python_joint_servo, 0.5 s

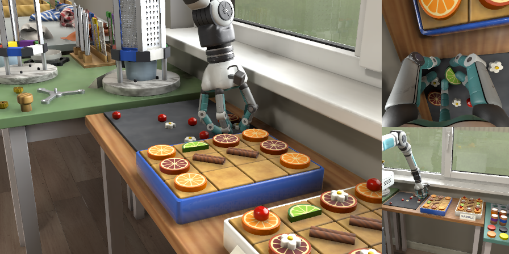R joints 2 75 70 -22 31 -101, 702 -69 27, 10 -20 -98, -46 86 -22, 45, tips 0 -31 145, 27 -9 145, 19 24 145, -19 23 145, -27 -9 145. Torso joints 802. Base. Camera 212 -940 400, 38 85 -35, 91 -41 -1
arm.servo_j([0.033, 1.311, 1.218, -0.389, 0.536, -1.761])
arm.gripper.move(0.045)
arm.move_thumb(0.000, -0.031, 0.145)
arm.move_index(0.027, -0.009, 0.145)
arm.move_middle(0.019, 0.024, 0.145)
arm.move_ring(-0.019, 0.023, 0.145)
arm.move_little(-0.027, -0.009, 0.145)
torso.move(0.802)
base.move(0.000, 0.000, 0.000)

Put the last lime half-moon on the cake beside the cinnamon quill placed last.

arm.servo_j([0.032, 1.269, 1.255, -0.388, 0.540, -1.762])
arm.gripper.move(0.048)
arm.move_thumb(0.000, -0.031, 0.147)
arm.move_index(0.030, -0.010, 0.147)
arm.move_middle(0.018, 0.026, 0.147)
arm.move_ring(-0.019, 0.026, 0.147)
arm.move_little(-0.030, -0.010, 0.146)
